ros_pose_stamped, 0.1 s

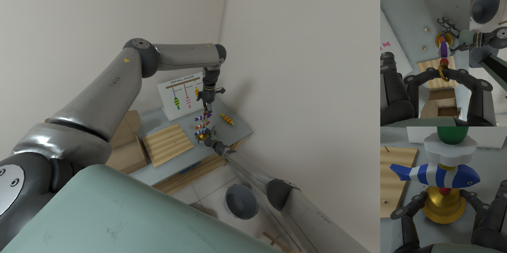R 647 149 30, 55 68 -49, 81 -57 11, 64, tips 0 -42 146, 23 103 128, 0 39 147, -23 103 128. L 652 153 287, 0 1 -100, -81 -59 0, 0, tips 0 13 127, 23 -96 135, 0 -1 126, -23 -94 136. Base. Head 23 52. Camera 125 30 809, 57 24 -79, 39 -92 0
right_pose: {position: {x: 0.6475, y: 0.1492, z: 0.0298}, orientation: {x: -0.752, y: -0.422, z: -0.469, w: 0.190}}
right_gripper: {position: 0.0638}
right_thumb: {thumb_x: 0.0000, thumb_y: -0.0423, thumb_z: 0.1457}
right_index: {index_x: 0.0230, index_y: 0.1035, index_z: 0.1283}
right_middle: {middle_x: 0.0000, middle_y: 0.0392, middle_z: 0.1469}
right_ring: {ring_x: -0.0230, ring_y: 0.1035, ring_z: 0.1283}
left_pose: {position: {x: 0.6525, y: 0.1535, z: 0.2871}, orientation: {x: -0.892, y: 0.452, z: 0.003, w: 0.002}}
left_gripper: {position: 0.0000}
left_thumb: {thumb_x: 0.0000, thumb_y: 0.0126, thumb_z: 0.1268}
left_index: {index_x: 0.0230, index_y: -0.0958, index_z: 0.1349}
left_middle: {middle_x: 0.0000, middle_y: -0.0010, middle_z: 0.1261}
left_ring: {ring_x: -0.0230, ring_y: -0.0940, ring_z: 0.1363}
base: {forward: 0.0000, left: 0.0000, turn_left: 0.000}
head: {pan: 0.399, tilt: 0.901}

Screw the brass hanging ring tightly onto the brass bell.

right_pose: {position: {x: 0.6468, y: 0.1482, z: 0.0262}, orientation: {x: -0.753, y: -0.424, z: -0.467, w: 0.187}}
right_gripper: {position: 0.0488}
right_thumb: {thumb_x: 0.0000, thumb_y: -0.0355, thumb_z: 0.1453}
right_index: {index_x: 0.0230, index_y: 0.1035, index_z: 0.1278}
right_middle: {middle_x: 0.0000, middle_y: 0.0275, middle_z: 0.1458}
right_ring: {ring_x: -0.0230, ring_y: 0.1035, ring_z: 0.1278}
left_pose: {position: {x: 0.6529, y: 0.1540, z: 0.2868}, orientation: {x: -0.892, y: 0.452, z: 0.003, w: 0.002}}
left_thumb: {thumb_x: 0.0000, thumb_y: 0.0121, thumb_z: 0.1287}
left_index: {index_x: 0.0230, index_y: -0.1025, index_z: 0.1292}
left_middle: {middle_x: 0.0000, middle_y: -0.0045, middle_z: 0.1305}
left_ring: {ring_x: -0.0230, ring_y: -0.1024, ring_z: 0.1293}
base: {forward: 0.0001, left: -0.0001, turn_left: 0.000}
